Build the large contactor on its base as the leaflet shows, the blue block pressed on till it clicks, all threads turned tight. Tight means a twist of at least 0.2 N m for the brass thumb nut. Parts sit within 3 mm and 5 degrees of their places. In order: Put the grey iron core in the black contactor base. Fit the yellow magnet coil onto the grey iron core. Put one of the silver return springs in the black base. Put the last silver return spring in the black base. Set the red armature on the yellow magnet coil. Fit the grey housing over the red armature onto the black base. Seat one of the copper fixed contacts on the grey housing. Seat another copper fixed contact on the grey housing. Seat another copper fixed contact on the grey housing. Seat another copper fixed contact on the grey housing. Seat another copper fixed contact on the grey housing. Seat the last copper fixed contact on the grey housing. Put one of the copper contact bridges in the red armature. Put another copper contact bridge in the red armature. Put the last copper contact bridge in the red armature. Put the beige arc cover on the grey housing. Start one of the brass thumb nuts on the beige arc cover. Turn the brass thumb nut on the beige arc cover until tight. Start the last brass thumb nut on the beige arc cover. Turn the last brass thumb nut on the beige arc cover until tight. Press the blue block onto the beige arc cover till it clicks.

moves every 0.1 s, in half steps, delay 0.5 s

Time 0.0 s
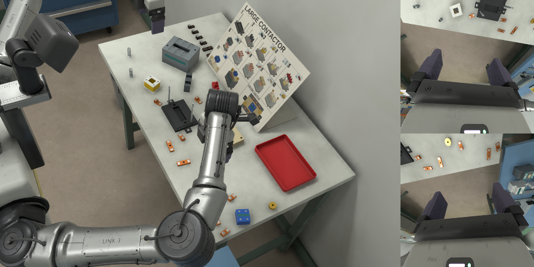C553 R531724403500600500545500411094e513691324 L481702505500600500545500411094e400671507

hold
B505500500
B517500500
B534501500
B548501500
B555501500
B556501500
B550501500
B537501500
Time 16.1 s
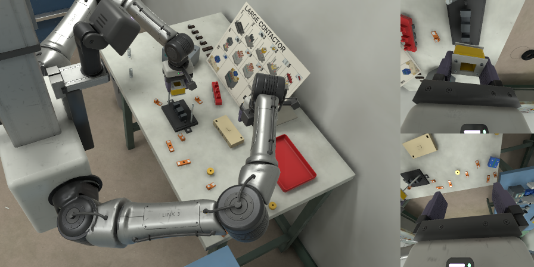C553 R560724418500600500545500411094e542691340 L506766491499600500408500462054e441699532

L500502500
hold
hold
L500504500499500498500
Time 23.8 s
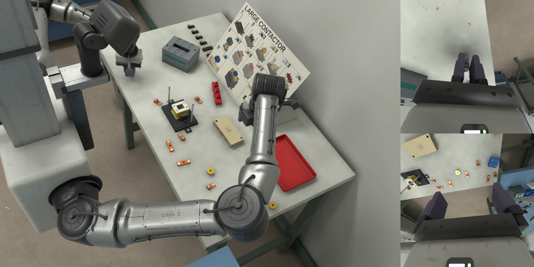C553 R560724418500600500545500411094e542691340 L457788531500600500400500505013e379722542

L511462491500506500500
L531444471500516500500
L551434451500526500500e557464510
L566428431500536500500e581450510
L575428423500540500500e593442507
L578430419498542501500
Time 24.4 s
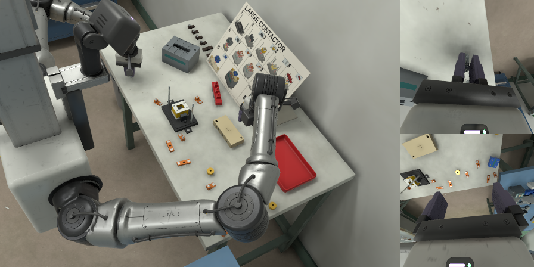C553 R560724418500600500545500411094e542691340 L457785530500600500400500506013e379721542

L578430419498542501500
L580432419500544500500
L581436416500544500500e609442476
L586458414499546498500e613454469
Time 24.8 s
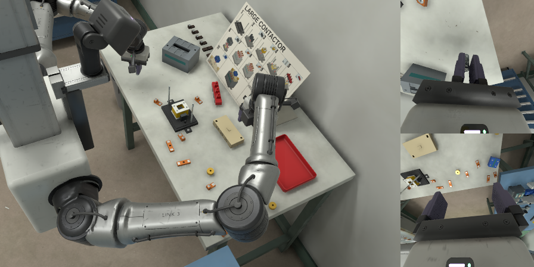C553 R560724418500600500545500411094e542691340 L468772519500600501403500526013e394712544

L587488411499546498500e617472463
L581532416500544500500e618496461
L573564424500540500500
L563586435499536498500
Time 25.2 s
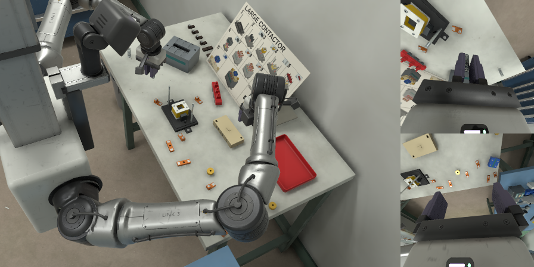C553 R560724418500600500545500411094e542691340 L484758503500600501416499554013e416701541

L554592445497530499500
L535582465499518498500
L517566484499508498500e530532489
L504544498e515518494
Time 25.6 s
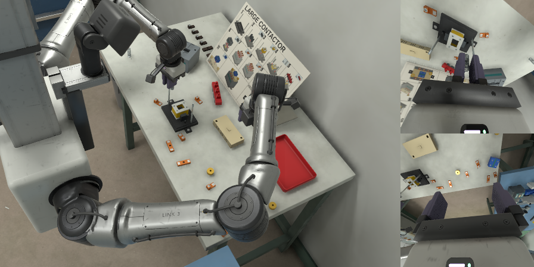C553 R560724418500600500545500411094e542691340 L501758485499600501437499578013e440698532

L499526503500500500500
hold
L500504500
hold
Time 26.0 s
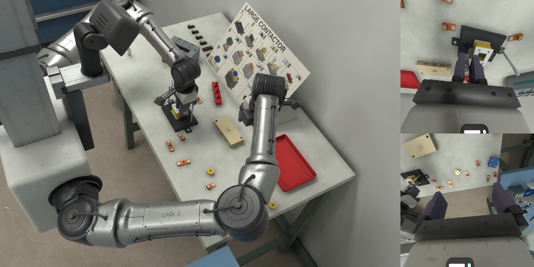C553 R560724418500600500545500411094e542691340 L511775475500600500452500588013e453707528

hold
L498508501
L498514501
L500516500
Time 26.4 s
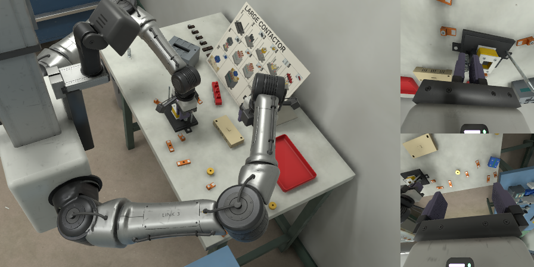C553 R560724418500600500545500411094e542691340 L511779475500600500453500588013e454708527

L500512500
hold
hold
hold
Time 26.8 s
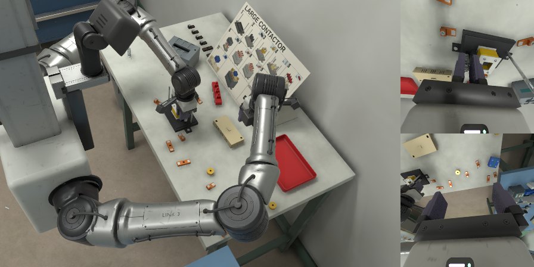C553 R560724418500600500545500411094e542691340 L511781475500600500453500588013e454709527

L500504500
L500508500
L500508500
L500504500500500500510
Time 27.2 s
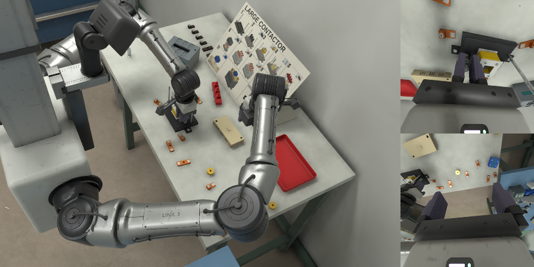C553 R560724418500600500545500411094e542691340 L511783475500600500453500588013e454710527

L500502500500500500505
hold
hold
hold
hold
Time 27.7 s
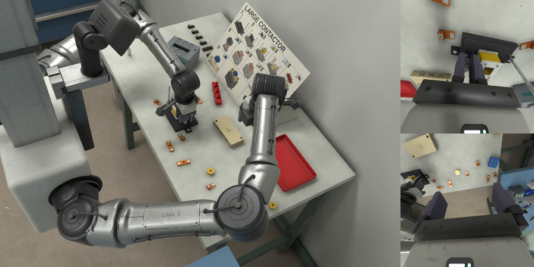C553 R560724418500600500545500411094e542691340 L511784475500600500453500588013e454711527

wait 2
L498480501
L496458506500498500508
L486432524500490500500
L473416543500478500500e444454522
L457412565500466500500e420452531
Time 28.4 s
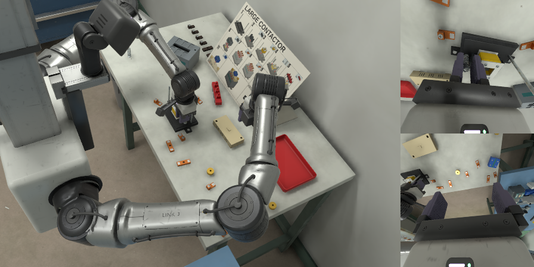C553 R560724418500600500545500411094e542691340 L511784475500600500453500588018e454711527

L444424582500458500500e402464537
L433454595501450502500
L429482601501446502500
L427506607501444502500
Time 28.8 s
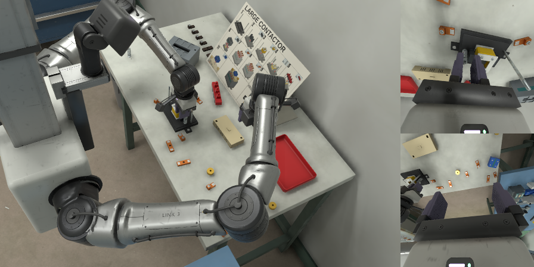C553 R560724418500600500545500411094e542691340 L509774478500600500449500586026e448705530

L426518609500444500500e381526529
L424528610500444500500
L425534608500444500500
L426538609501444502500
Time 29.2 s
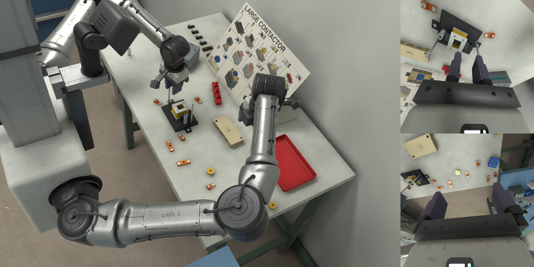C553 R560724418500600500545500411094e542691340 L497761495500600500425500566026e426701538

L428538609501444502500
L428536609500444500500e412536495
L425536608500444500500e422534491
L428534604501446502500e432528489
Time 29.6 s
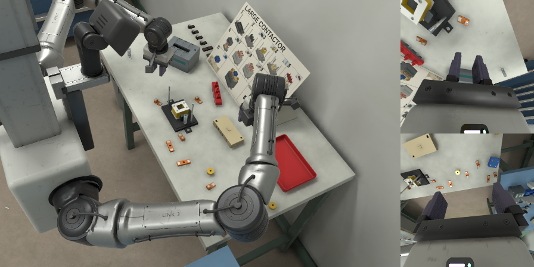C553 R560724418500600500545500411094e542691340 L482765517501600500405501531026e402708543

L434534597503450501500
L449530577502460499500
L463528556502470499500
L481522530501484502500
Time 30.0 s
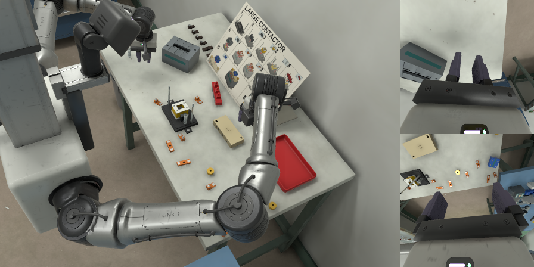C553 R560724418500600500545500411094e542691340 L467772540500600499400500491026e384717543

L493518514
hold
L502504499502500499500
hold
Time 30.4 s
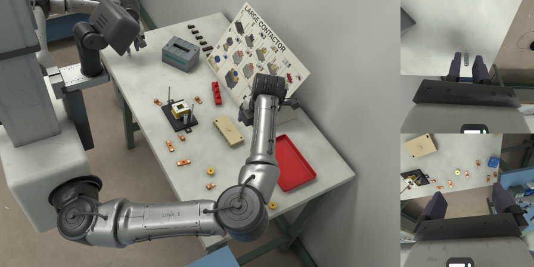C553 R560724418500600500545500411094e542691340 L455779558500600500409500459026e375721541

hold
L502514499
L504528498
L504530498
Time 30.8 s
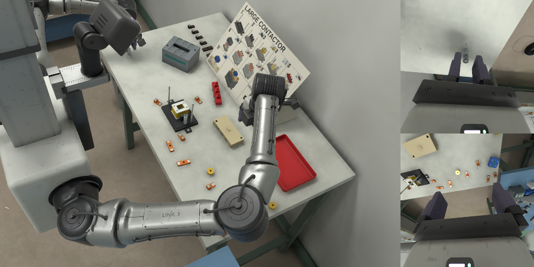C553 R560724418500600500545500411094e542691340 L453782561500600500411500455026e375722541

L502520499
hold
hold
hold
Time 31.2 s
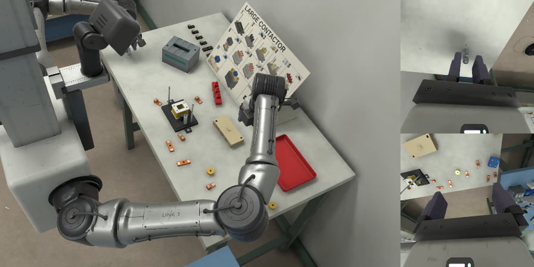C553 R560724418500600500545500411094e542691340 L453784561500600501411500455026e376722541

L500500500500500500481
hold
hold
hold
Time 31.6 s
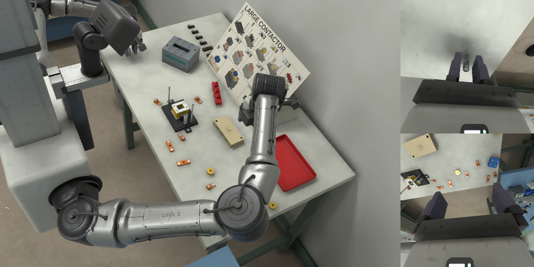C553 R560724418500600500545500411094e542691340 L454788560500600501411500455026e377722541

hold
hold
hold
hold
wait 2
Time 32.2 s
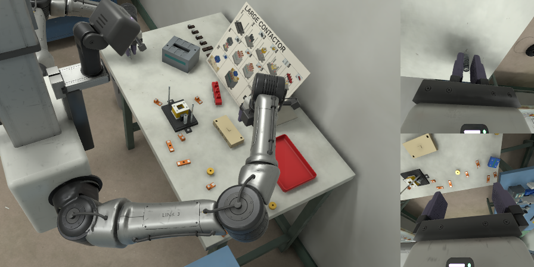C553 R560724418500600500545500411094e542691340 L454788560500600501411500455013e377722541

L503484497500496500500
L509468490500492500500
L527458468500476500500
L546460447500460500500
L565462425500446500500
L574464415497438499500
L574468410497434499500
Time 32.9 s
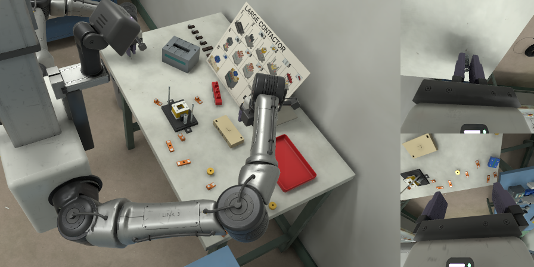C553 R560724418500600500545500411094e542691340 L454785559500600501412500453013e376722541

L575468412500434500500
L575468412500434500500e587462503
L577466411499434498500
L576466409497432499500
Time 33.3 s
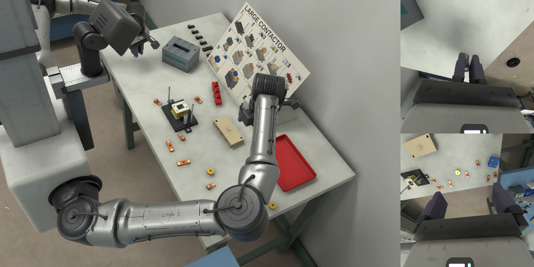C553 R560724418500600500545500411094e542691340 L466777546500600501433500425013e385718543

L575468412498432501500
L574470415500434500500
L569474419499440498500e589466478
L556490434499450498500
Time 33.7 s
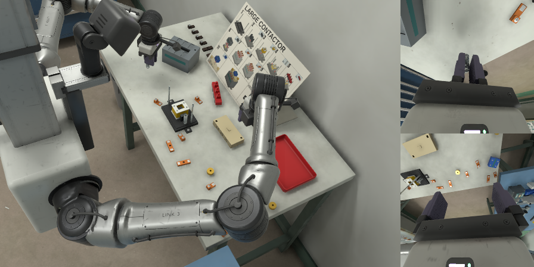C553 R560724418500600500545500411094e542691340 L481770528500600501474501403013e402711544

L543508448500460500500
L533542461500468500500
L529566467500476500500
L518570477500484500500
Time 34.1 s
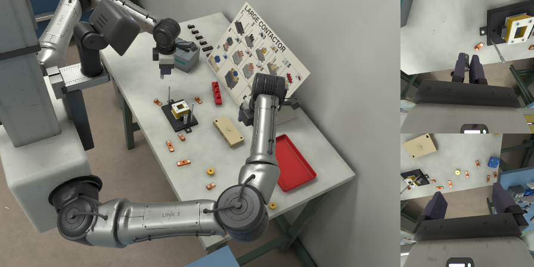C553 R560724418500600500545500411094e542691340 L496764510500600500520500402013e422705540

L511556486499490498500e524518494
L505536496
L502520499
hold
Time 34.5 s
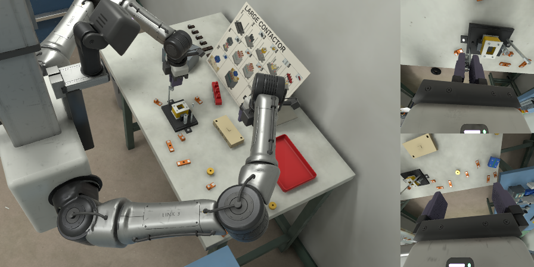C553 R560724418500600500545500411094e542691340 L504771501500600500543501410013e434706537

hold
hold
L498500501
hold
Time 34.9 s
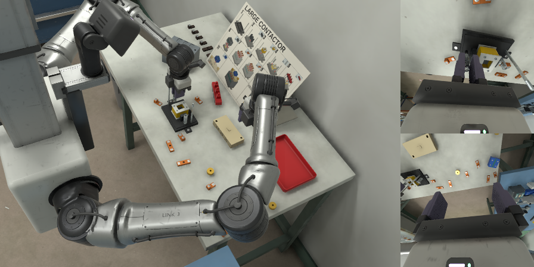C553 R560724418500600500545500411094e542691340 L506779499500600500547500412013e437709536

hold
L500506500
L500514500
L500516500
L500512500
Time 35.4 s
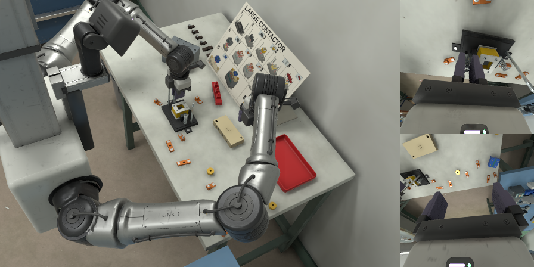C553 R560724418500600500545500411094e542691340 L505780499500600500547500412013e437709536

hold
hold
hold
L500504500499500503500
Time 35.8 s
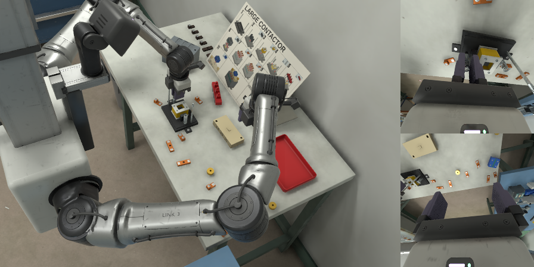C553 R560724418500600500545500411094e542691340 L505781499500600500547500412013e437710536

L500508500498500505500
L500508500
L500504500499500503510
L500502500501500502505
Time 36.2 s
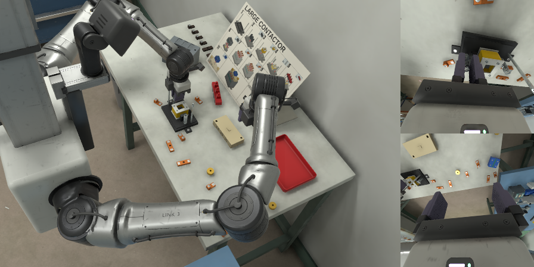C553 R560724418500600500545500411094e542691340 L505782499500600500547500412013e437710536

hold
L500502500500500500500
hold
L500500500
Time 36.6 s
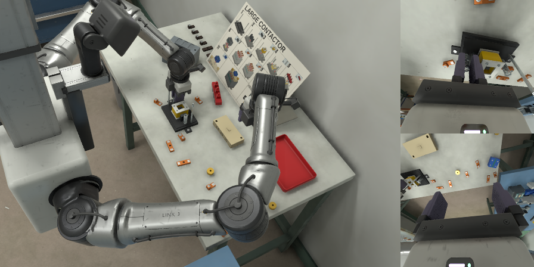C553 R560724418500600500545500411094e542691340 L506784499498600499547500412013e438711536

hold
hold
L500482500
L503464501500504500519
